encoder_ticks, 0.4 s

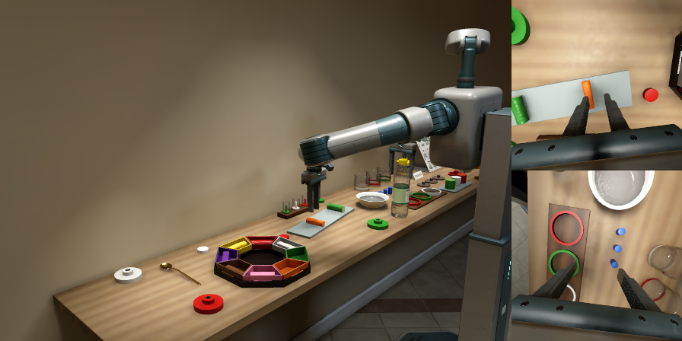R joints 62 64 -78 124 -107 86 -30, 465 -339 122, -1 0 -100, 100 0 -1, 95. L joints 68 59 -87 115 74 -81 63, 512 332 99, -1 0 -100, -11 99 0, 34. Torso joints 857. Base. Camera -639 1829 764, 68 -68 -26, -71 -71 -1
2756,2777,1160,3459,828,3025,1701,95,2827,2722,1059,3352,2885,1130,2765,34,857,0,0,2048

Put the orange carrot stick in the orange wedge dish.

2756,2778,1160,3460,828,3024,1701,95,2826,2686,1062,3349,2880,1117,2804,34,857,0,0,2048
